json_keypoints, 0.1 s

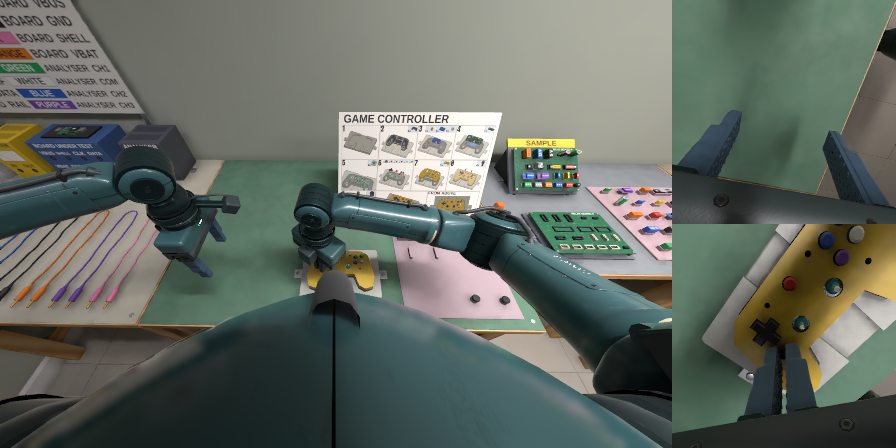R 364 35 47, 0 0 -100, -63 -78 0, 6. L 349 256 128, 0 0 -100, -100 2 0, 74. Base. Head 0 52. Camera 105 0 534, 62 0 -78, -1 -100 0
{"right": {"points": [364.9, 34.3, 167.0, 372.4, 44.9, 47.0, 356.2, 24.8, 47.0]}, "left": {"points": [348.6, 256.1, 247.8, 301.9, 256.9, 127.7, 396.2, 255.2, 128.0]}, "base": [0.0, 0.0, 0.000], "head": [-0.006, 0.900]}

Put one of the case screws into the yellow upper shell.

{"right": {"points": [364.9, 35.5, 166.6, 375.6, 48.8, 46.5, 353.2, 21.0, 46.7]}, "base": [0.1, 0.0, 0.000]}
